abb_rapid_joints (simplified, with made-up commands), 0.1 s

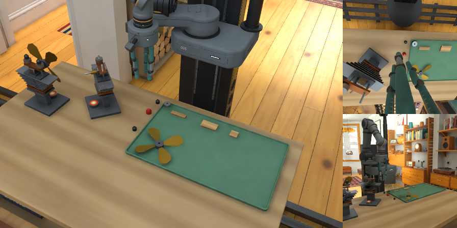R joints 65 -78 3 139 -13 45 138, 341 -94 154, -1 -1 -100, -71 71 0, 38. Torso joints 790. Base. Camera 1233 449 899, -67 -32 -67, -45 89 3
MoveAbsJ [64.6,-78.1,3.3,138.8,-12.7,44.9,137.8], v10, fine, tool0;
g_MoveTo 37.7;
Set_torso [789.9];
Set_base [0.0,0.0,0.0];

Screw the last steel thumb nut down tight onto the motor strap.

MoveAbsJ [66.3,-89.9,11.6,142.3,-7.1,31.1,133.1], v500, fine, tool0;
